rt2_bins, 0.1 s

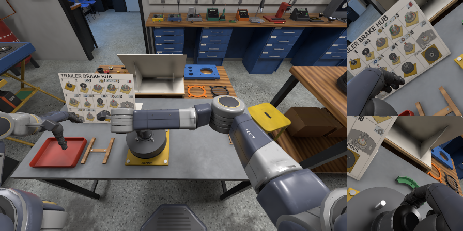R 454 136 173, 0 0 -100, 98 -20 0, 58, tips 15 10 124, 24 84 126, 6 83 125, -10 40 66, -22 39 59. L 389 395 239, 0 0 -100, -100 0 0, 96, tips 15 12 123, 21 -106 124, 4 -106 125, -13 -107 122, -28 -104 102. Base. Head 0 50. Camera 110 2 677, 64 0 -77, 0 -100 0

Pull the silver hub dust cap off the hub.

0 128 128 128 128 128 128 115 128 127 128 128 127 128 128 127 128 128 128 128 128 128 128 128 128 128 128 128 128 0 128 128 128 128 128 128 128 128 128 128 128 128 128 128 128 128 128 128 128 128
